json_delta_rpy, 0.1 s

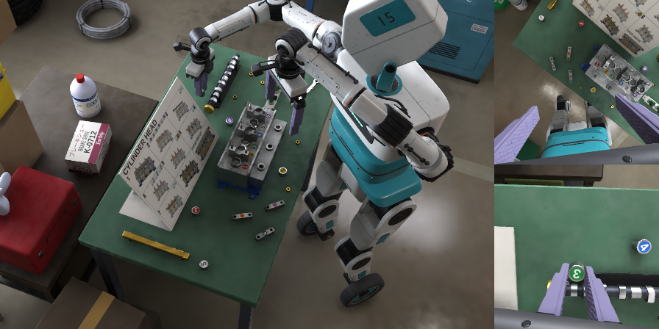R 401 -544 871, 1 0 -100, -80 -60 0, 26. L 370 -46 1281, 0 0 -100, 0 -100 0, 128. Base. Camera 949 790 2517, -28 -48 -83, -89 44 4

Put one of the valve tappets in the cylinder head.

{"right": {"position": {"x": -1.3, "y": 15.8, "z": 19.2}, "rotation": {"roll": -0.2, "pitch": -0.1, "yaw": -4.6}, "grip": 0.00}}
